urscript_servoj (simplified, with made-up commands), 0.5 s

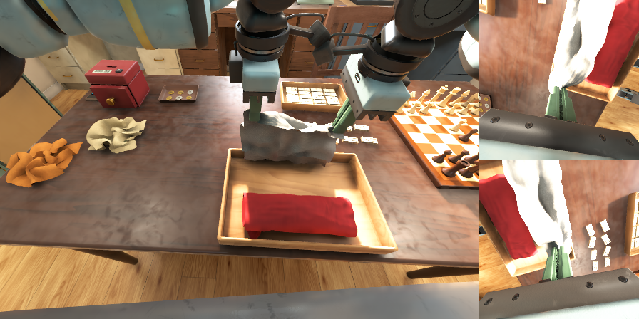R joints 145 49 -94 114 101 -93 -18, 490 -221 181, 12 -1 -99, 98 -12 12, 2. L joints 144 4 -91 81 103 -91 -17, 514 -49 200, 12 -1 -99, -99 8 -12, 2. Torso joints 291. Base. Head -3 52. Camera 224 -4 424, 61 -3 -79, -5 -100 0
right: servoj([2.5306, 0.8568, -1.6324, 1.9835, 1.7565, -1.6207, -0.3227])
right: rq_move(250)
left: servoj([2.5176, 0.0726, -1.5886, 1.4216, 1.8012, -1.5953, -0.3006])
left: rq_move(250)
set_torso([0.291])
set_base([0.000, 0.000, 0.0000])
set_head([-0.0517, 0.9084])

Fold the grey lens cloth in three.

right: servoj([2.5944, 0.7438, -1.5700, 1.8642, 1.7838, -1.6881, -0.3767])
right: rq_move(253)
left: servoj([2.5958, 0.1380, -1.5348, 1.4139, 1.8102, -1.6651, -0.3576])
left: rq_move(251)
set_base([0.000, 0.000, -0.0001])
